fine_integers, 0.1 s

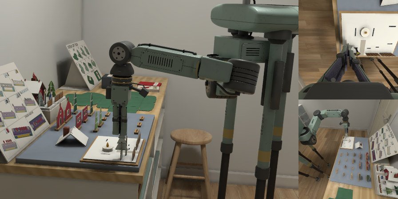R 656 159 126, 0 -1 -100, -37 -93 0, 3. Base. Camera 958 1400 516, -30 -93 -22, -96 29 5
65577,15873,12559,30785,-5979,63,254,0,0,0

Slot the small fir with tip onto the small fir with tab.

65577,15873,12059,30799,-5973,96,3,-8,-3,0
